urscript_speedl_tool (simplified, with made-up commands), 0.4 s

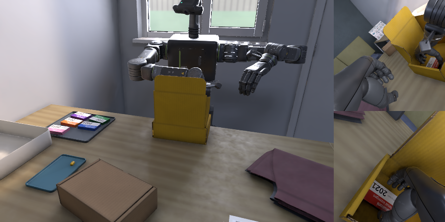R 123 480 937, 0 100 0, -22 0 -98, 63, tips 15 7 124, 21 86 126, 4 86 126, -13 86 122, -27 87 110. L 327 319 936, -26 94 -22, 72 34 60, 26, tips 15 -27 124, 21 -67 125, 4 -68 125, -12 -68 122, -28 -70 109. Base. Camera 1321, 0 40 92, 100 0 0

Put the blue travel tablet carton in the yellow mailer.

right: speedl(in_tool([-0.027, -0.097, -0.151, 0.00, 0.00, 0.00]), a=5)
right: rq_move(89)
right: set_thumb([0.000, 0.002, 0.000])
right: set_index([0.000, 0.000, 0.000])
right: set_middle([0.000, 0.000, 0.000])
right: set_ring([0.000, 0.000, 0.000])
right: set_little([0.003, -0.001, 0.001])
left: speedl(in_tool([0.000, 0.001, -0.001, 0.00, 0.00, 0.00]), a=5)
left: rq_move(185)
left: set_thumb([0.000, 0.000, 0.000])
left: set_index([0.000, 0.000, 0.000])
left: set_middle([0.000, 0.000, 0.000])
left: set_ring([0.000, 0.000, 0.000])
left: set_little([0.000, 0.000, 0.000])
set_base([0.000, 0.000, 0.000])
